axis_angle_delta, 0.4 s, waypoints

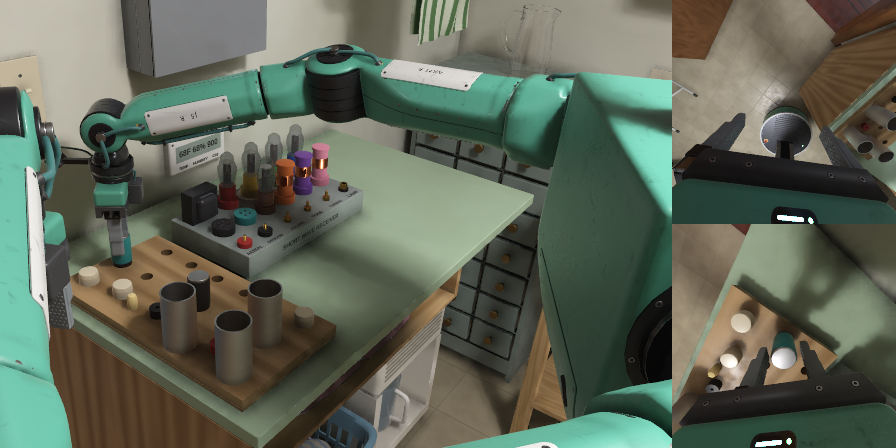R 781 -374 969, 0 -1 -100, 29 -96 1, 46. L 622 136 1165, 0 0 -100, 0 -100 0, 110. Base. Camera 310 555 1572, 9 -87 -49, -99 -14 6

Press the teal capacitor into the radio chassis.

right position: 0.0 0.0 0.0; rotation: 0.52 0.52 0.68 0.8; gripper: 0.0
left position: 0.0 0.0 0.0; rotation: -0.22 -0.96 0.14 0.1
base: 0.0 0.0 0.0
